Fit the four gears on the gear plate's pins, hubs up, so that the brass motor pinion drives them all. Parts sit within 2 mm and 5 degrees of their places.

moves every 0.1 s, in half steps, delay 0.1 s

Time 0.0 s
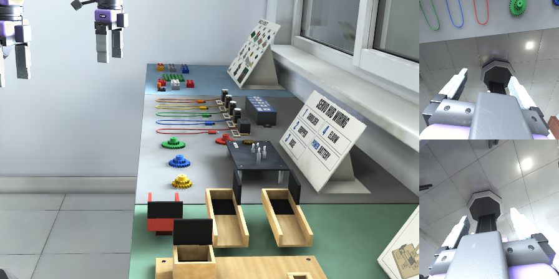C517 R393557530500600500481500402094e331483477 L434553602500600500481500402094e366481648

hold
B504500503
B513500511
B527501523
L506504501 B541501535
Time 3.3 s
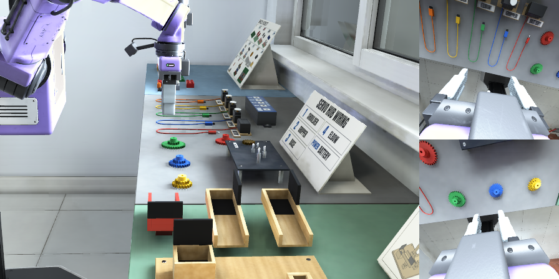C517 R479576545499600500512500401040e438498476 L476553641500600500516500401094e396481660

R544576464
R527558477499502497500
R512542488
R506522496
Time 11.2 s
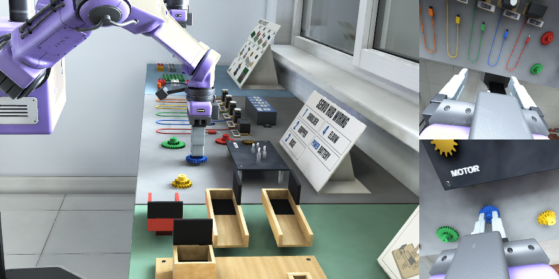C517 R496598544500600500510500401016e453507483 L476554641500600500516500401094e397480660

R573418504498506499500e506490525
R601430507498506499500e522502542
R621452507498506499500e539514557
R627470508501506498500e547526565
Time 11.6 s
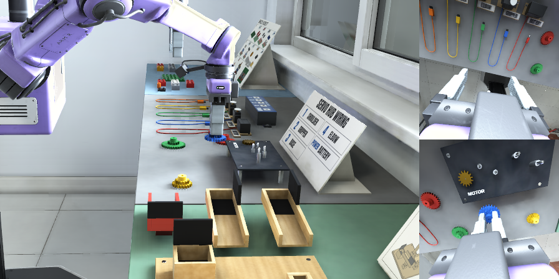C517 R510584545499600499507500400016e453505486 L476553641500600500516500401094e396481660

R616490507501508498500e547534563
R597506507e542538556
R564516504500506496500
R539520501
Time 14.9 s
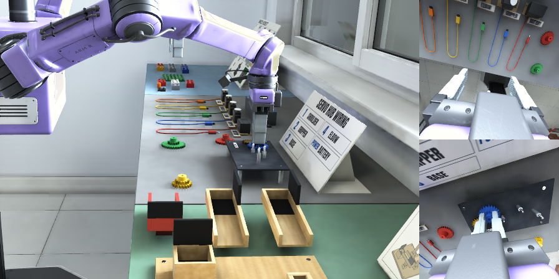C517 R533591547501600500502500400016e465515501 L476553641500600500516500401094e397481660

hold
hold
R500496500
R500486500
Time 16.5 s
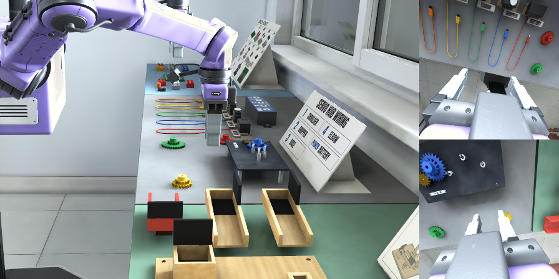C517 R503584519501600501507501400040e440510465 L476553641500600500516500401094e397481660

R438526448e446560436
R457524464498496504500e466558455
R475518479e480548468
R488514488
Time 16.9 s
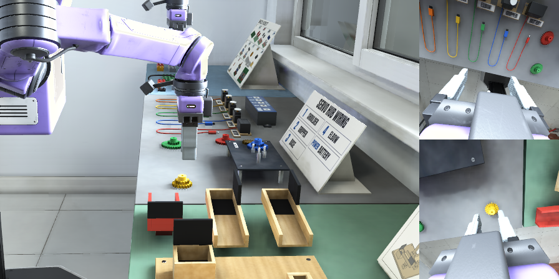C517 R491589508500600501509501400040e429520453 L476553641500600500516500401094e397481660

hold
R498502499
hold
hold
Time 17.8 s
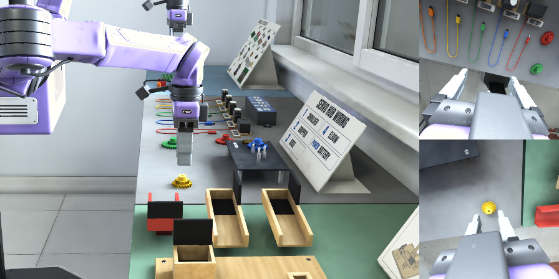C517 R489592507500600500510500401040e428524451 L476553641500600500516500401094e397481660

R498552499
R499540502
R499524502
R500510500
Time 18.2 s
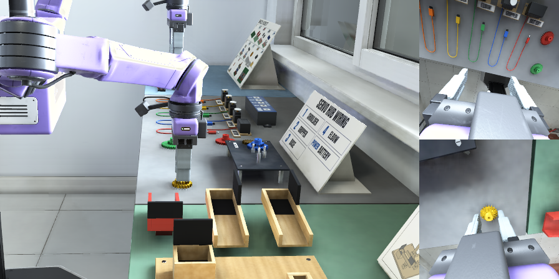C517 R489600507499600500510500401040e430528450 L476553641500600500516500401094e397480660

hold
hold
R500500500500500500460
hold
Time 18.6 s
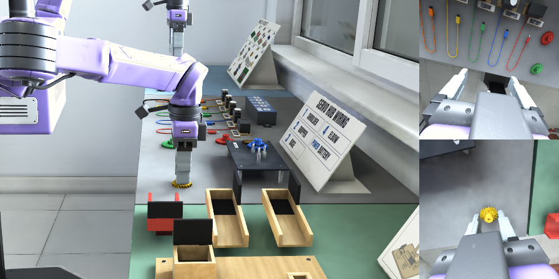C517 R489601507500600500510500401040e430528450 L476553641500600500516500401094e397480660

hold
hold
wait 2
R499486502
R505470504
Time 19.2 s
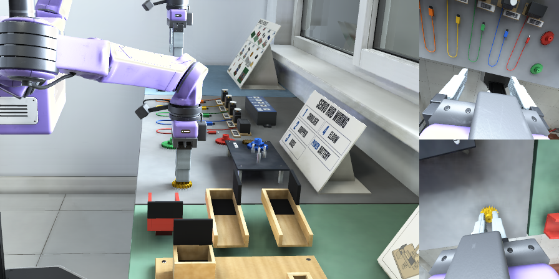C517 R489601507499600500510500401017e430528450 L476553641500600500516500401094e397480660

R524450518
R547440536500498500500
R572440557e564432566
R590446572501498498500
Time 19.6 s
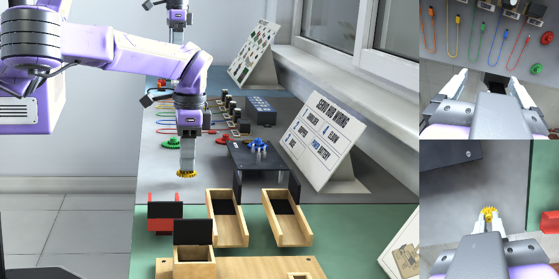C517 R493594510499600500510500401017e433522454 L476553641500600500516500401094e397480660

R600454579501498498500
R603460581501496498500
R602468583e577480602
R599476581502496496500e572496599
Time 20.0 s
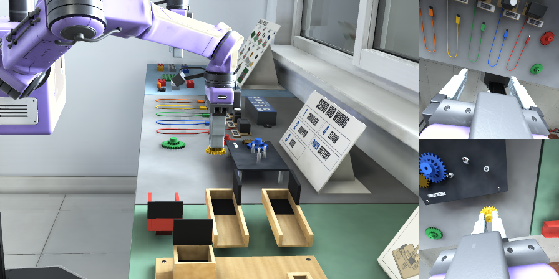C517 R509585523499600499512500401017e447512470 L476553641500600500516500401094e396481660

R588488571e562508588
R573498560502498496500e548514574
R552508540
R532512522501498498500
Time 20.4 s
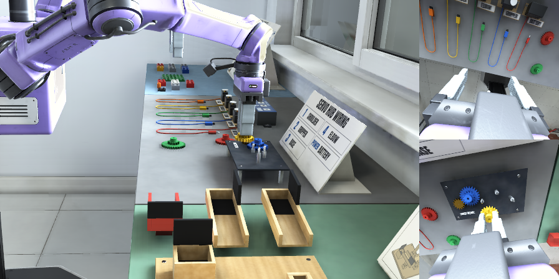C517 R525582536499600500514500401017e458512487 L476554641500600500516500401094e396481660

R515510510
hold
hold
hold
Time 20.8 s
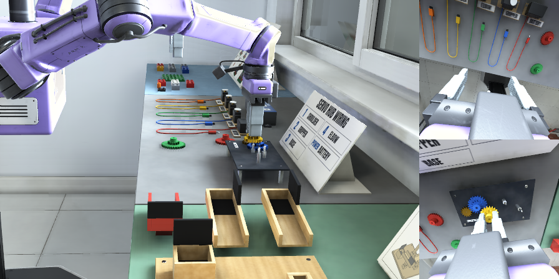C517 R529584539500600501515500401017e461514491 L476553641500600500516500401094e396481660

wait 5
R501502498
R502506496
R502510496500498500500
R501512498
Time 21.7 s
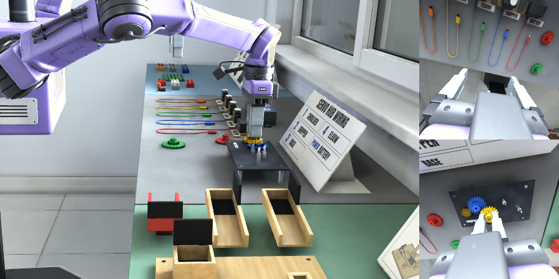C517 R529584539500600500515500401017e461514491 L476553641500600500516500401094e396481660

R500512500
R500512500
R500514500
R500514500
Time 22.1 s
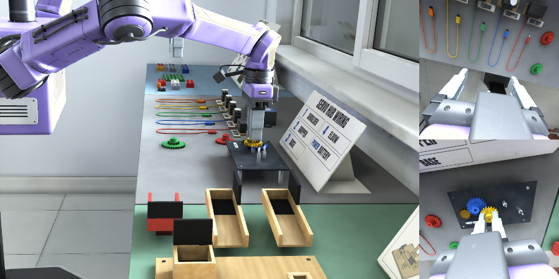C517 R529586539500600501516501401016e462515491 L476553641500600500516500401094e396481660

R498514499
R498512499
R498514499
R500500500
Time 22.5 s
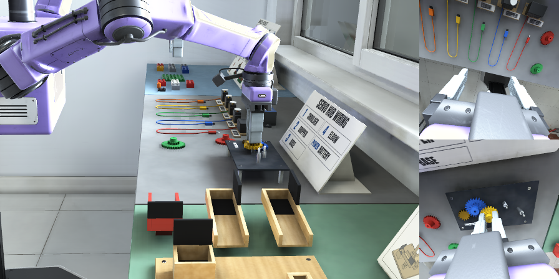C517 R529588539501600501516501401016e462515491 L476553641500600500516500401094e397481660

hold
hold
hold
hold
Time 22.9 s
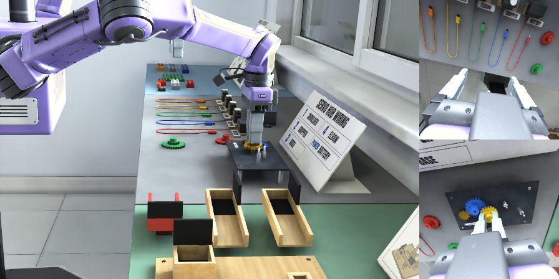C517 R529588539500600500516500401016e462515491 L476554641500600500516500401094e397481660

hold
hold
R501498498500502500500
R501496498497506501500
R501494498496510503500
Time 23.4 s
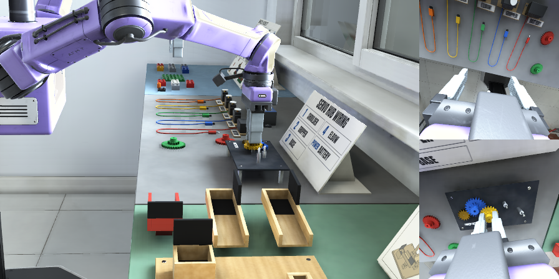C517 R529588539500600500515500401016e462515491 L476553641500600500516500401094e396481660

R500494500494518508500
R500498500493522510500
R500504500
R500508500
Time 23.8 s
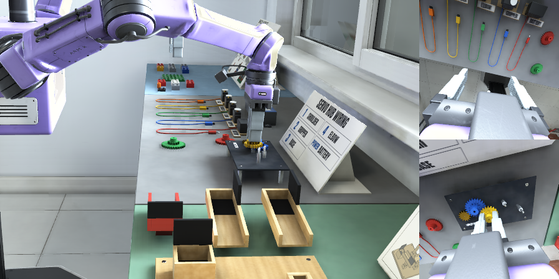C517 R529587539496600498506498400016e463514495 L476553641500600500516500401094e396481660

R498508499
R499508497
R499508497
R499510497
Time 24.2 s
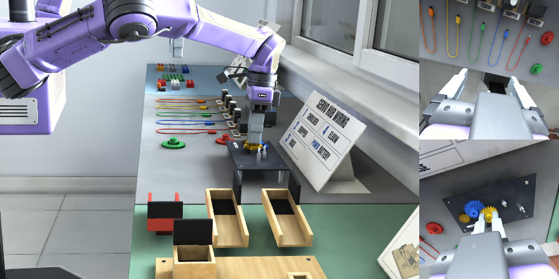C517 R529588539495600497503497400016e463515496 L476553641500600500516500401094e396481660

hold
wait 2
R500500500500500500500
hold
hold
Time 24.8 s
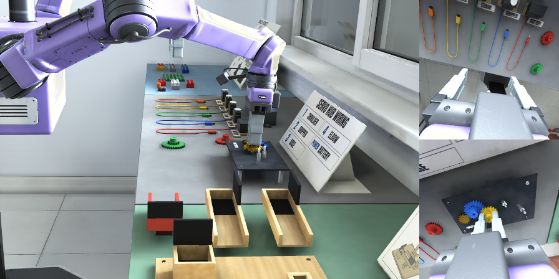C517 R529589539495600497503497400016e463515496 L476554641500600500516500401094e396481660

hold
hold
R501500498500500500515
R501500498500500500509
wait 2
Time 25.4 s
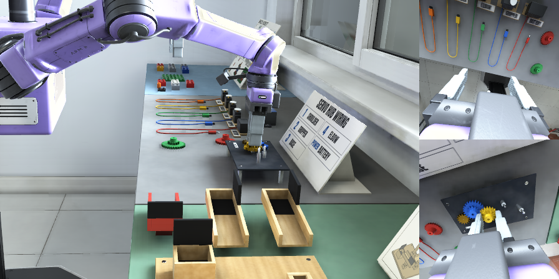C517 R529589538495600497503497400025e463515495 L476553641500600500516500401094e397481660

R499494502
R498484499
R488470507500500500515
R469458523
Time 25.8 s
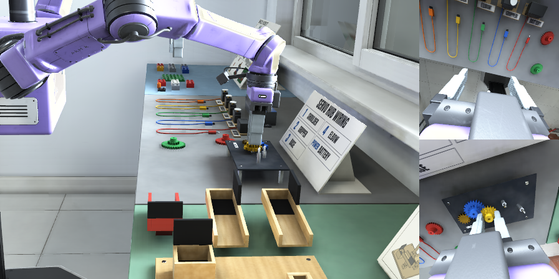C517 R529588539495600497503497400025e463515496 L476553641500600500516500401094e396481660

R443456544500498500500
R419468563501496498500
R404486576e471462495
R397502581503496499500e476468499
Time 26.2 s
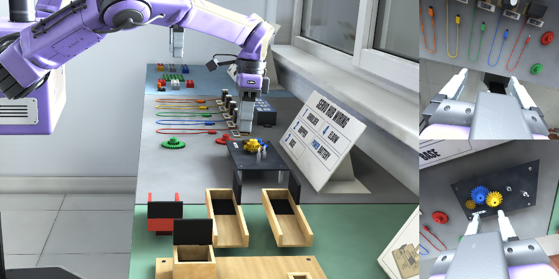C517 R521581545496600497504497400040e459508495 L476554641500600500516500401094e397481660

R397512581503496499500e481472507
R396518578503496499500e483472516
R396522578503496499500e486474524
R399526576503498499500e492478531
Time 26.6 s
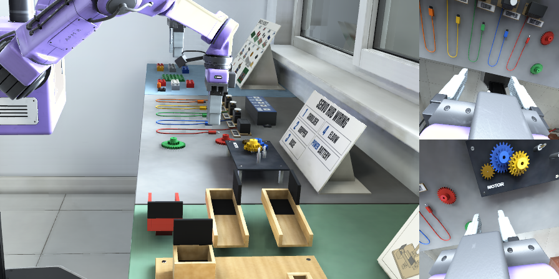C517 R503583559497600498506498400040e455502496 L476553641500600500516500401094e397481660

R408528571503496499500e494482535
R421530562e499488535
R440526546503498499500e499494530
R460522532503498499500e501496521
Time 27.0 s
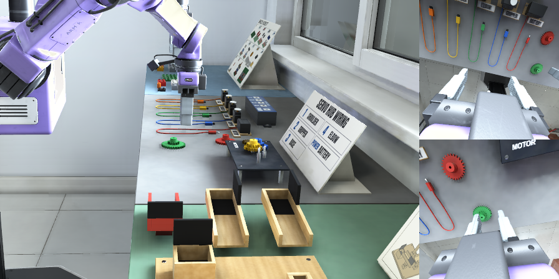C517 R486587571499600499508499400040e454499502 L476554641500600500516500401094e397481660

R476516517e501498512
Re502500505
hold
hold
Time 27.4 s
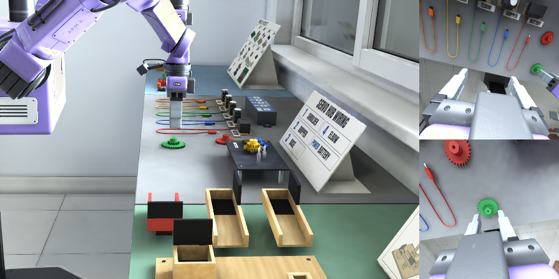C517 R481591576499600500509500400040e454498506 L476553641500600500516500401094e397481660

hold
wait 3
R498516504
R497534505
R496550505
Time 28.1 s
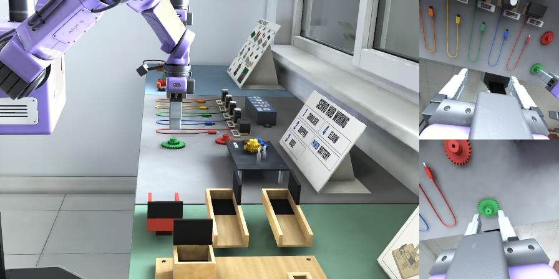C517 R480592576499600500509500400040e454498506 L476553641500600500516500401094e397481660

R499552502e518518513
R499540502e514516509
R500524500e509512504
R500510500e504504502
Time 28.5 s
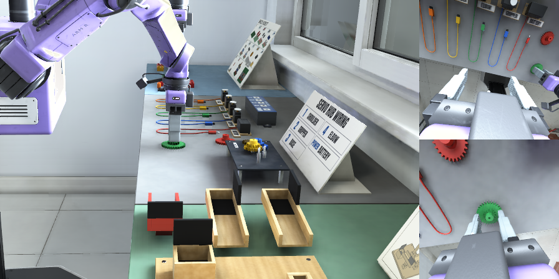C517 R480600577499600500509500400040e457501509 L476554641500600500516500401094e396481660

Re501500498
hold
R500500500500500500460
hold
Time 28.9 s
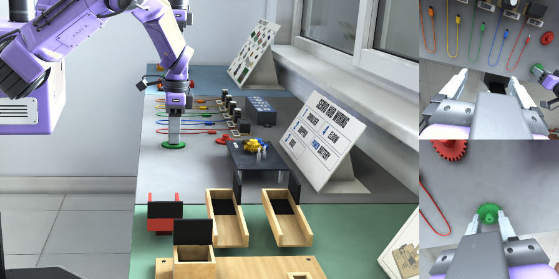C517 R480601576499600500509500400040e458502509 L476553641500600500516500401094e396481660

hold
hold
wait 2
R500486500
R504470495
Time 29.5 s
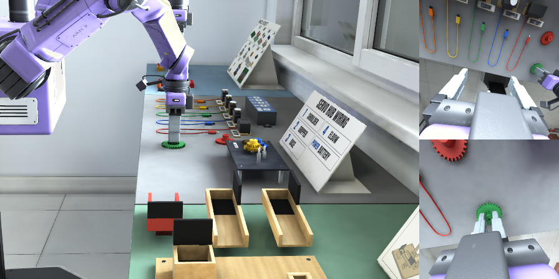C517 R480601577499600500509500400016e458502509 L476553641500600500516500401094e396481660

R520450481501502498500
R540438464e485490457
R565436443500504500500e488498446
R581442428500504500500e492508443
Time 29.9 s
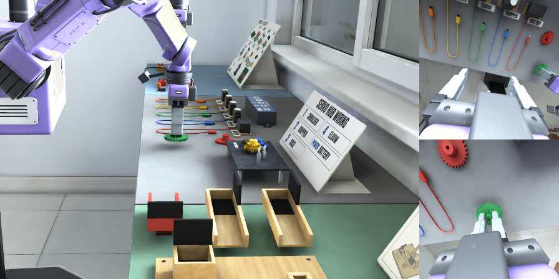C517 R483594574500600500509500400016e455500505 L476553641500600500516500401094e397481660

R592452420498504499500e496512449
R595460417498504499500e499516455
R598466416498504499500e502518463
R599472415498504499500e506522470
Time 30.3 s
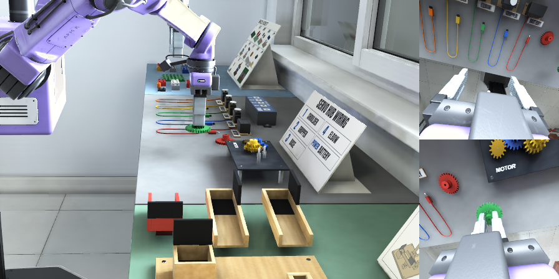C517 R498584561500600501506501400016e454501495 L476553641500600500516500401094e397481660

R600476413498504499500e509526476
R600480413498504499500
R597486414498506499500
R595494417
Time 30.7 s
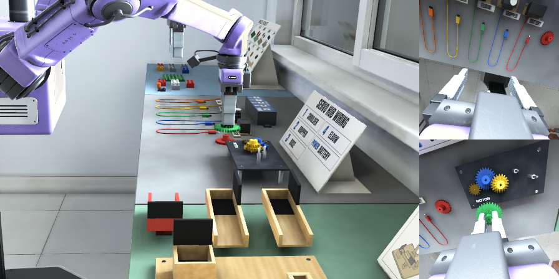C517 R516580546499600500504500400016e456506490 L476553641500600500516500401094e396481660

R584502427499504497500
R568510442
R545518462499502497500
R527520477499502497500
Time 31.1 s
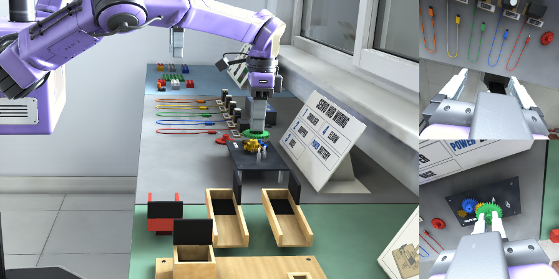C517 R531579532500600500501500400016e459511491 L476554641500600500516500401094e396481660

R513516491
hold
hold
hold
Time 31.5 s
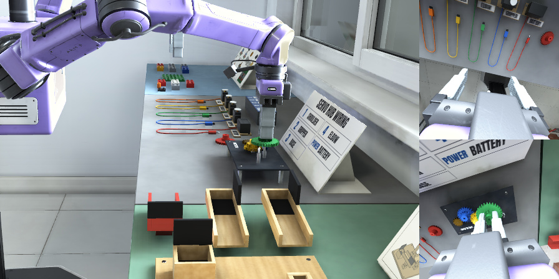C517 R535582529501600500500500400016e461513491 L476553641500600500516500401094e396481660

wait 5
R500502500500504500500
R499506502500512500500e503506499
R499510502500516500500
R499512502
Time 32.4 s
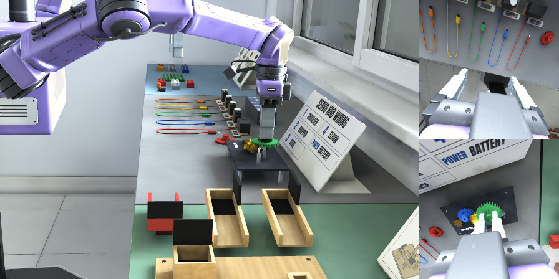C517 R535583530501600500498500400016e461513491 L476554641500600500516500401094e397481660

R500512500
R500512500
R500512500
R500512500
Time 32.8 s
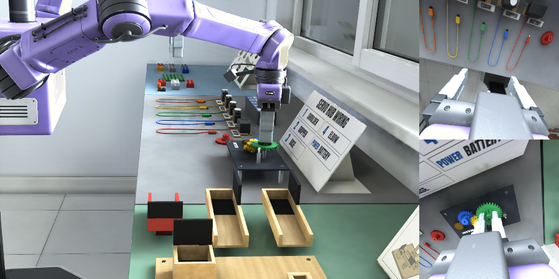C517 R535585530501600500493500400016e461514491 L476553641500600500516500401094e396481660

R500512500
R500512500
R500500500
hold
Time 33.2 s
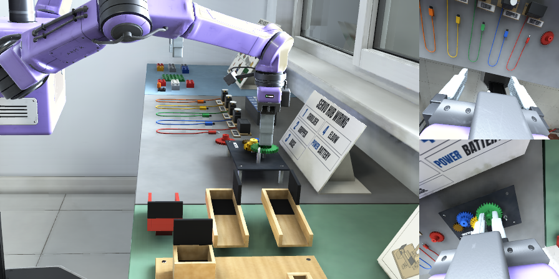C517 R535586530501600500493500400016e462515491 L476553641500600500516500401094e396481660

hold
hold
hold
hold
hold
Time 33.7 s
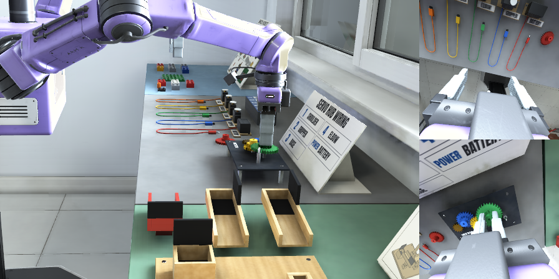C517 R535586530501600500493500400016e462515491 L476553641500600500516500401094e396481660

R497496501500502500500
R497494501500506500500
R497492501502512501500
R497494501502518501500
R497498501502516501500
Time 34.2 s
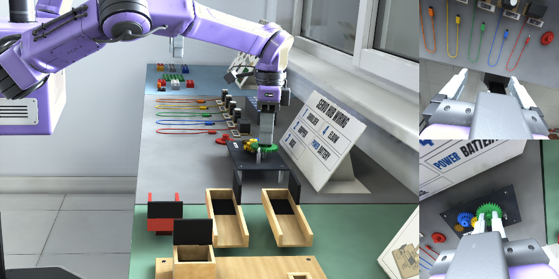C517 R535585530501600500489500401016e461514491 L476554641500600500516500401094e396481660

R497504501499510502500
R497508501
R499510502
R499512502
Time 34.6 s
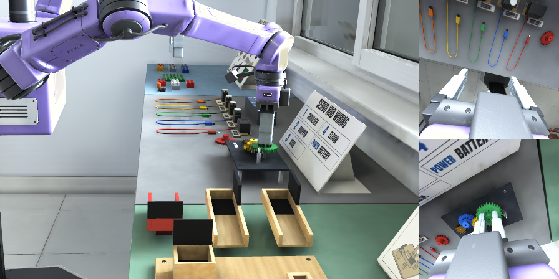C517 R535586530500600500483500402016e461513492 L476553641500600500516500401094e396481660

R499510502
R499508502
hold
hold
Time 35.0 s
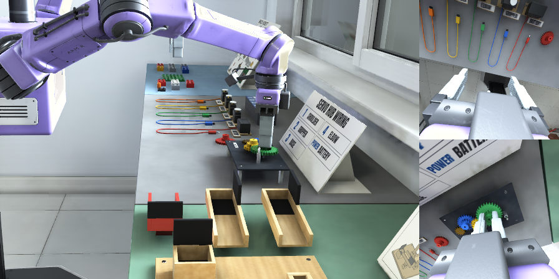C517 R535587530500600500482500402016e462514492 L476553641500600500516500401094e396481660

R497502501500500500515
R497502501500500500509
hold
hold
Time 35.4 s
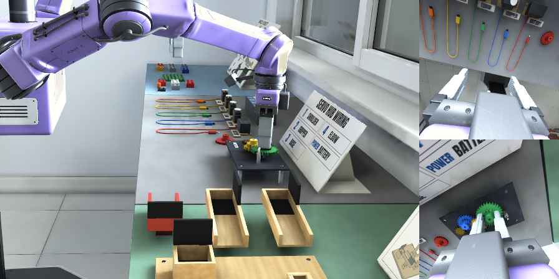C517 R534588530500600500482500402025e462514492 L476554641500600500516500401094e396481660

R501496498
R500486500
R499472506500498500516
R490458531500494500500
R480454559500490500500
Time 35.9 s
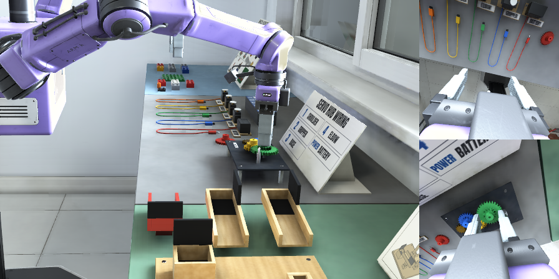C517 R534585530500600500483500401041e461513492 L476553641500600500516500401094e396481660

R468466593500486500500e500482533
R462484615502486501500
R458504624502484501500
R460514625500486500500
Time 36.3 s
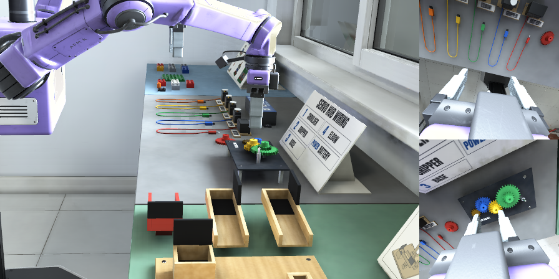C517 R529579546500600500491500400041e461510498 L476553641500600500516500401094e396481660

R458522624500486500500e511500565
R458524624500486500500e512508568
R459528622502486501500
R462530615502486501500
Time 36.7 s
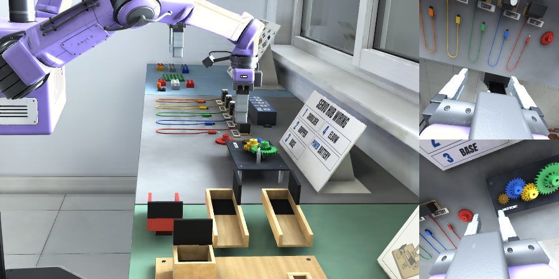C517 R522583568500600500500500400041e463509509 L476554641500600500516500401094e396481660

R466532599502486501500
R473528580503488499500
R481526553501490498500
R489518532501494498500
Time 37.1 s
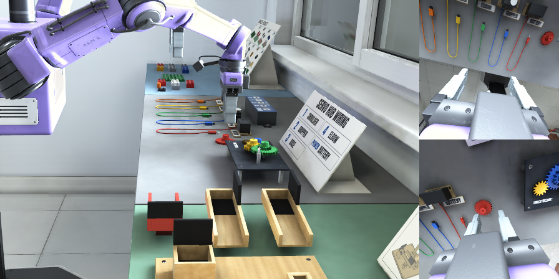C517 R516588585500600500508500400041e464512522 L476554641500600500516500401094e396481660

R495512515
hold
hold
hold
